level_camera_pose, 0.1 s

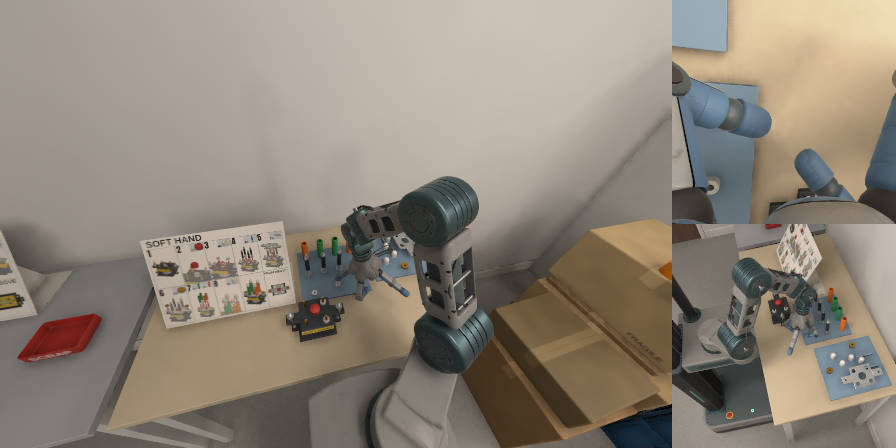R 119 689 437, 23 97 -10, -42 1 -91, 32, tips 0 -25 128, 124 0 138, 0 25 127, -123 0 139. Base. Camera 747, 0 67 75, 100 0 0
R530672359523597490458501409032t500500500i500500500m500500500r500500500 B500500500

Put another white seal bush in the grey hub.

R525672361520598492447504415031i499500500m500501500r499500500
